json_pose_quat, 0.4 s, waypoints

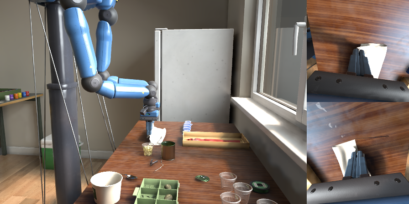R 362 33 814, -1 0 -100, -100 0 1, 2. L 332 285 814, 0 0 -100, 100 0 0, 2. Base. Camera 619 -1282 1215, -17 97 -17, 98 17 0
{"right": {"position": [0.362, 0.033, 0.814], "rotation": [0.006, 0.707, -0.707, -0.004], "gripper": 0.002}, "left": {"position": [0.332, 0.285, 0.814], "rotation": [0.002, -0.708, -0.706, 0.001], "gripper": 0.002}, "base": [0.000, 0.000, 0.000]}

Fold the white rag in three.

{"right": {"position": [0.367, 0.032, 0.801], "rotation": [0.050, 0.705, -0.705, -0.052], "gripper": 0.000}, "left": {"position": [0.353, 0.286, 0.804], "gripper": 0.001}}
